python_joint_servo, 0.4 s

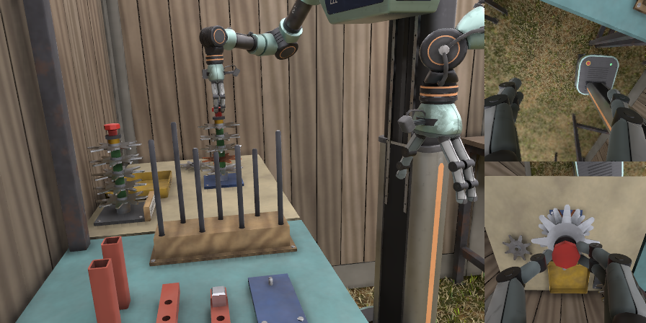R joints -9 52 116 52 -98 -58, 370 -404 273, -1 -1 -100, 20 98 -1, 34, tips 0 -27 145, 12 24 146, -12 25 146. L joints -53 69 131 39 -62 134, 201 362 189, 0 0 -100, 0 -100 0, 126, tips 0 75 145, 12 -74 147, -12 -74 147. Torso joints 932. Base. Camera 755 866 422, -33 -91 -25, -93 35 -5
right.servo_j([-0.153, 0.915, 2.029, 0.910, -1.713, -1.012])
right.gripper.move(0.034)
right.move_thumb(0.000, -0.027, 0.145)
right.move_index(0.012, 0.024, 0.146)
right.move_middle(-0.012, 0.025, 0.146)
left.servo_j([-0.932, 1.202, 2.293, 0.680, -1.090, 2.339])
left.gripper.move(0.126)
left.move_thumb(0.000, 0.075, 0.145)
left.move_index(0.012, -0.074, 0.147)
left.move_middle(-0.012, -0.074, 0.147)
torso.move(0.932)
base.move(0.000, 0.000, 0.000)

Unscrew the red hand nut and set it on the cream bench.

right.servo_j([-0.145, 0.910, 2.026, 0.906, -1.714, -1.884])
right.gripper.move(0.019)
right.move_thumb(0.000, -0.001, 0.135)
right.move_index(0.012, 0.007, 0.141)
right.move_middle(-0.012, 0.006, 0.141)
left.servo_j([-0.928, 1.198, 2.290, 0.683, -1.092, 2.333])
base.move(0.000, 0.000, 0.001)
